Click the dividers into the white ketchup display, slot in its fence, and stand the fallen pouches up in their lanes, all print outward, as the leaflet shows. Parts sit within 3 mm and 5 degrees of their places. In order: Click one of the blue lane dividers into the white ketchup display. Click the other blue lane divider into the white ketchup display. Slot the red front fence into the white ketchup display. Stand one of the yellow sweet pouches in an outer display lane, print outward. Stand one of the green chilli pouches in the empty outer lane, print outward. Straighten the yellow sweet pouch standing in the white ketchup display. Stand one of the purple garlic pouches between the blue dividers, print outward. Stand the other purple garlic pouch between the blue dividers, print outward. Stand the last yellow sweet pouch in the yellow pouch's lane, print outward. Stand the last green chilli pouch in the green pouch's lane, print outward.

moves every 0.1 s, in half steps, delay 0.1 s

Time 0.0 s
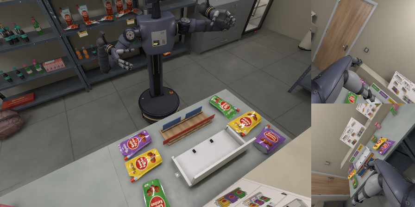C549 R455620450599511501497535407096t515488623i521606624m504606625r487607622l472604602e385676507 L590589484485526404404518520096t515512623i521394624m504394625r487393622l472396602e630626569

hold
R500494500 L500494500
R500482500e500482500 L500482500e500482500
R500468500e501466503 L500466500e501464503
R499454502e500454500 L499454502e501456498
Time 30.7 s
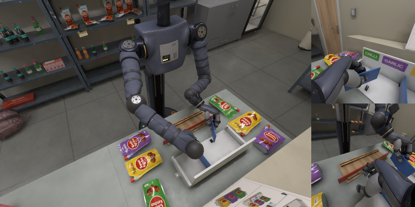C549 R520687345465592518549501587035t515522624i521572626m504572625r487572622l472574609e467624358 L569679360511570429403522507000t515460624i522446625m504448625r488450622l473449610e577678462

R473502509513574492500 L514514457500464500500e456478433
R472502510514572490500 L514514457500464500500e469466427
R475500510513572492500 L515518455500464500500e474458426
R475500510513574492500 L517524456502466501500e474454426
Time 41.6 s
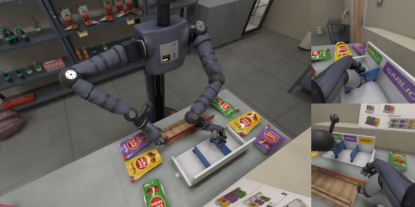C549 R500683354550582528549500413035t515522624i521572626m504572625r487572622l472574609e400599377 L578689342533571438409508460000t516460624i521446625m504448625r488451621l473449610e582649426

L502504497
hold
L501502498
hold
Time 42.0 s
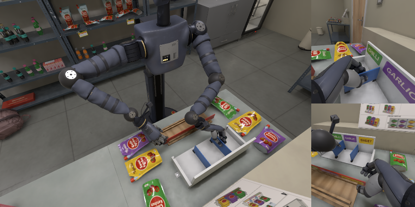C549 R500683353550582528549500413035t515522624i521572626m504572625r487572622l472574609e400599377 L578689341533571438409508460000t516460624i521446625m504448625r488451621l473449610e582649426

hold
L500500500502500501500
hold
hold
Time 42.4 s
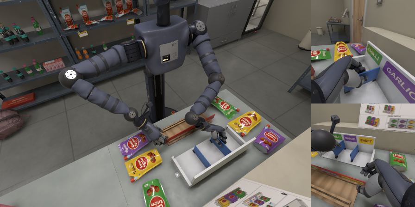C549 R500683354550582528549500413035t515522624i521572626m504572625r487572622l472574609e400599377 L578689341533572439409508460000t516460624i521446625m504448625r488451621l473449610e582649426

hold
L500500500497500501500
L503502499
L503504499497502501500
L501504498
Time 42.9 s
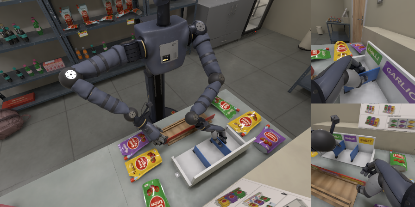C549 R500683354550582528549500413035t515522624i521572626m504572625r487572622l472574609e400599377 L578690341532571438408507460000t516460624i521446625m504448625r488451621l473449610e582649426

L501506498
L501506498
L501506498
L500508500e501496496
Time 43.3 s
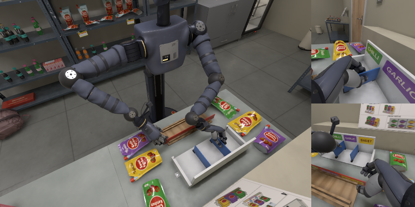C549 R500683354550582528549500413035t515522624i521572626m504572625r487572622l472574609e400599377 L578691341532571437408507461000t516460624i521446625m504449625r488451621l473449610e582650426

hold
Lt499469484i498522488m501507497r500504497
hold
hold
L502500501
